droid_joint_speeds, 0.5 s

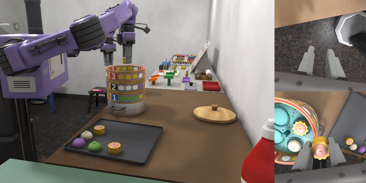R joints 108 18 98 90 -25 -130 -72, 447 -1 1166, -1 -1 -100, 26 -97 0, 36. L joints 133 104 71 134 39 149 -62, 317 389 1092, 0 0 -100, -57 -82 0, 28. Torso joints 785. Base. Camera 485 -1025 1303, 1 96 -27, 100 -1 0

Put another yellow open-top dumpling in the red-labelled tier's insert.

[-0.08, -0.72, 0.03, -0.87, -0.23, -0.01, -0.22, 0.62, 0.00, -0.01, 0.01, 0.00, 0.00, 0.01, 0.00, 0.70, -0.002, 0.000, 0.000, 0.000]
